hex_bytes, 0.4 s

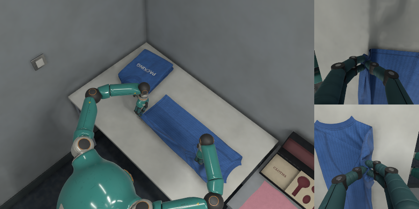R 245 1638 724, 1 100 1, -71 1 -70, 0, tips 0 -8 145, 12 4 146, -12 5 146. L -109 1722 1089, -12 99 -12, 71 16 68, 0, tips 0 4 146, 12 -11 146, -12 -10 147. Base. Camera 1801, 0 83 56, 100 0 0

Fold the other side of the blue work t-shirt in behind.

7F979E7DB7D980B805FF680080080080080080080080080080881C7F58217F37FEFFF800800800800800800800800800800800800
